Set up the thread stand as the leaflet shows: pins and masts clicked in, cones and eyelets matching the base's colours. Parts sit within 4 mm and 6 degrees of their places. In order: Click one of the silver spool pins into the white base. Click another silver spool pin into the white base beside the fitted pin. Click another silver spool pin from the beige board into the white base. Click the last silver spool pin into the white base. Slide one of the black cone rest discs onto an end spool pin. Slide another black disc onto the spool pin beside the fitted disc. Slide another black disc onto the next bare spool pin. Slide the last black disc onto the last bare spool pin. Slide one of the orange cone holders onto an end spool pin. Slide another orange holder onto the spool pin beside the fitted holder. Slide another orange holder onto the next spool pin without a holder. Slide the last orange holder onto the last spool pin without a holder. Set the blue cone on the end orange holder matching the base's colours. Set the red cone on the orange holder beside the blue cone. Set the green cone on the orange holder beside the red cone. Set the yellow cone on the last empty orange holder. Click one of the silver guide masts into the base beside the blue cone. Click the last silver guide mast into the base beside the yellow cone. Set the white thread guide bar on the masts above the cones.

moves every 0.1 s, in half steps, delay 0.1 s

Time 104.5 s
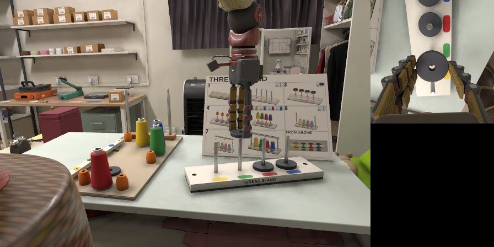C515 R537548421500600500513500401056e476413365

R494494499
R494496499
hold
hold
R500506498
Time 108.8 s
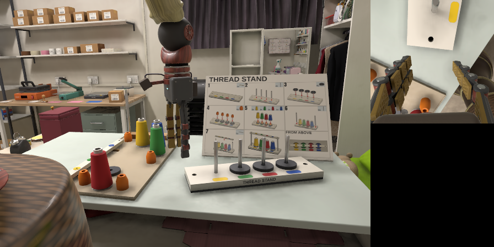C515 R492557414500600500530500405072e456405363

R394506519498486500500
R395508529498486502500
R401508538500486502500
R404506544502486502500
R404506548502488502500
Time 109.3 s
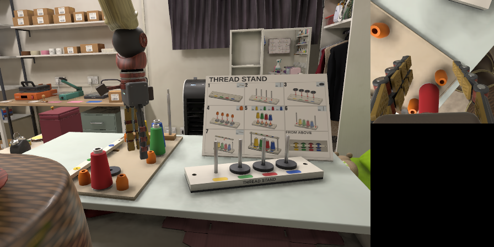C515 R464560421501600499542499409072e443404367

R407508550501490504500
R414512546501490504500
R437526535
R461536522502496502500
R481534509
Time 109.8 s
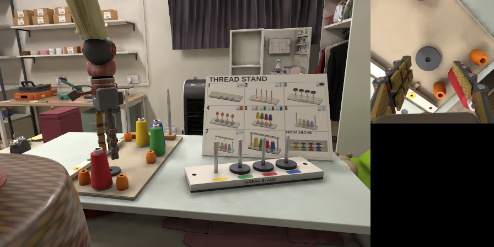C515 R443566432501600499550499413072e433407376

R496520503
R502508500
hold
hold
hold
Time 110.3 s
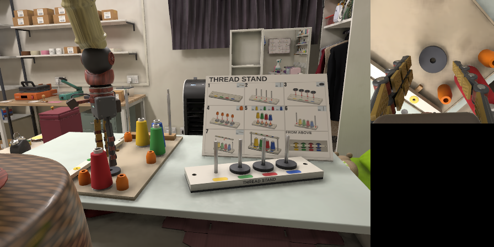C515 R441570434500600500550500414072e432411380

hold
hold
R506498497
hold
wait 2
R502514498
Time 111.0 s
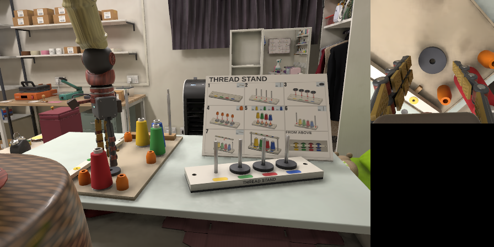C515 R442570434500600500550500414072e432411380

R501530496
R501536496
R502530500
R502516498
hold
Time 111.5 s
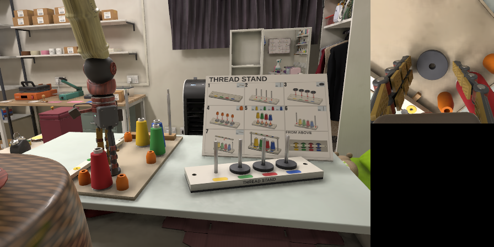C515 R442577434500600500550500414072e433416384

R500496498
R499498496500500500481
R502498498
hold
hold
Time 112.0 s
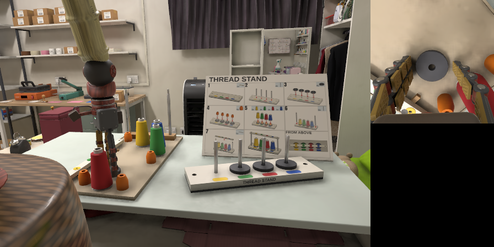C515 R442578433500600500550500414072e433417385

hold
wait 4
R502498498500500500496
hold
hold
hold
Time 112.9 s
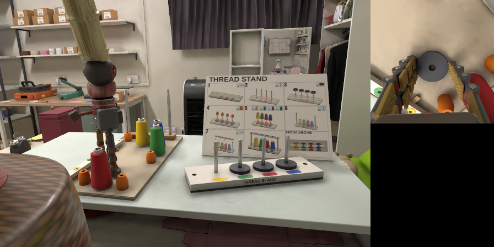C515 R442578433500600500550500414056e433417385

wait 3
R504478497
R510456496
R535444492500504500500
R563444486500508500500
R585450484500510500500
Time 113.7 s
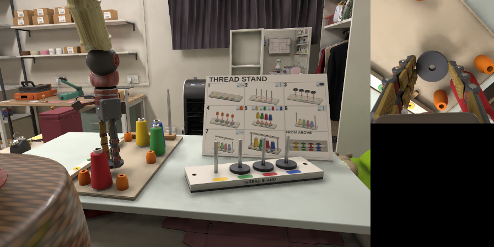C515 R447570432500600500549500413056e434412380

R598456480500514500500
R602460479498516500500
R602458479500516498500
R602458479500516498500
R602458479500516498500
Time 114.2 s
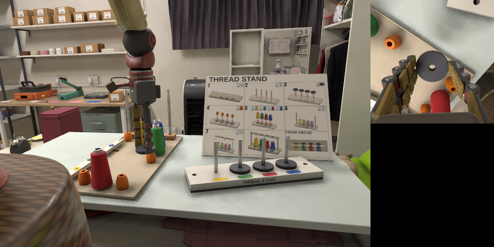C515 R473559427499600501537501407056e445406371

R604456479498516498500
R602458479498518498500
R602458479500516498500
R600458480500516498500
R596462480500514498500
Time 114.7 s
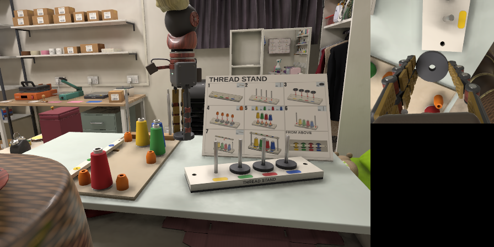C515 R501548422499600501522501402056e456404364

R589470484500512498500
R567492487500508498500
R543514491498506498500
R519524495
R504518497
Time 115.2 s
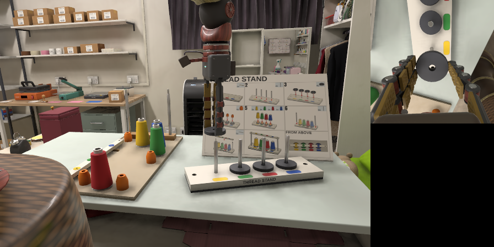C515 R519546418499600500513500401056e465406362

R498506498
hold
R498496498
hold
hold
hold
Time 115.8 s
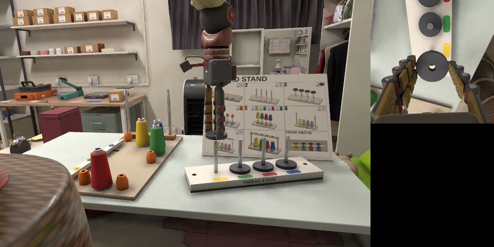C515 R520548418500600500513500401056e466407363

R496496499
R493496497
hold
hold
hold
R498506500
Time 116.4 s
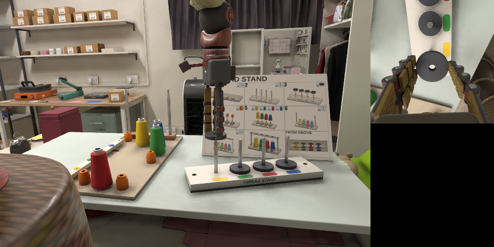C515 R519548418500600500513500401056e466407363

R498516502
R498520500
R498522500
R498532498
R497546496
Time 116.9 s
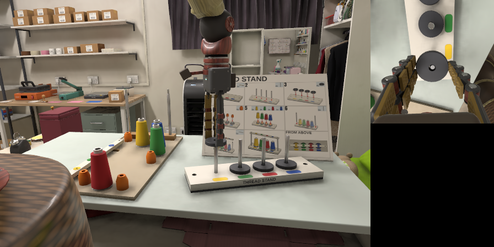C515 R519554419500600499513500401056e468410365

R497560496
R498564498502500498500
R498554498
R498540498
R495530497
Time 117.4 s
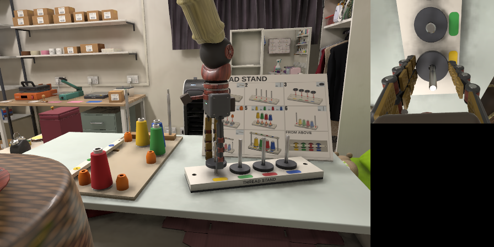C515 R519570419500600500513500401056e473418370

R498522498
R498510498
R498502498
hold
hold
R498496498500500500516
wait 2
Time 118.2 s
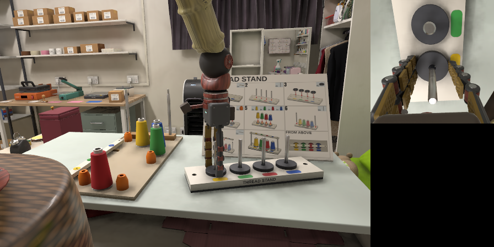C515 R519574419500600500513500401056e475422372

hold
hold
hold
hold
hold
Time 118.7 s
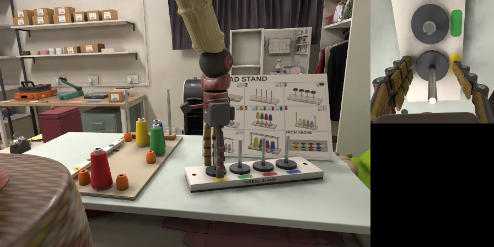C515 R519574419500600500513500401072e475422372

R498486498
R498466498
R498440500
R498418498
R488414498500500500474
R469426497
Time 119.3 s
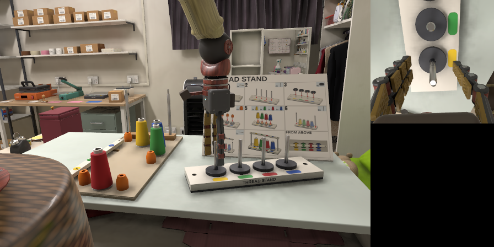C515 R519563419501600500513500401072e471415368

R441448497498502502500
R415466500
R396478498500504500500
R391478499500504500500
R392478497500504502500
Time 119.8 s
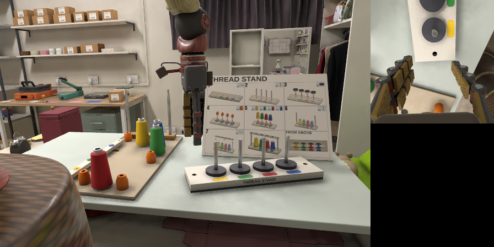C515 R502551419501600500511500401064e458404363

R392480495500506502500
R392482497500506502500
R392480499500504502500
R392480497498504502500
R392480497498506502500
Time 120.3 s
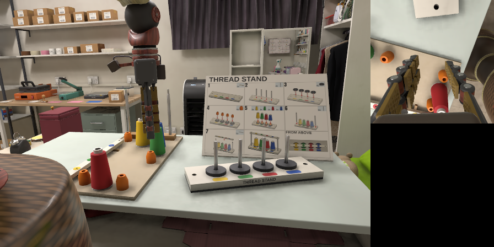C515 R473546419501600500507500400046e442397358

R392480497500506502500
R392482497500504502500
R394492497500504502500
R396510498501506504500
R409536499
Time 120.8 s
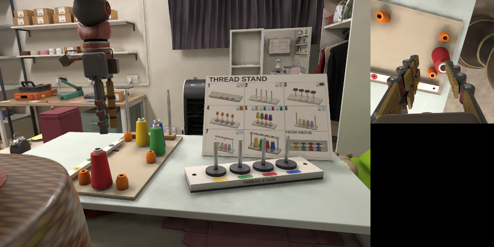C515 R444542418502600500503500400046e429393352

R431566497
R457578497
R479574497500500502500
R494556499
R499536496
